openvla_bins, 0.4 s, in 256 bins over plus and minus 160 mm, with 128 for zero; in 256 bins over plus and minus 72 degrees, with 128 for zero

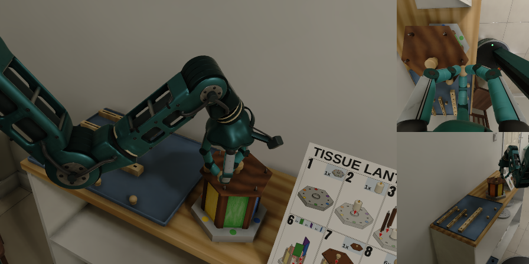R 53 87 703, -7 81 58, -85 25 -46, 11, tips 0 -13 151, 12 7 151, -13 7 152. Base. Camera 668, 8 -82 -57

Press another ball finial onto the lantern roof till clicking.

132 135 133 127 128 128 60 128 128 128 128 128 128 128 128 128 128 128 128
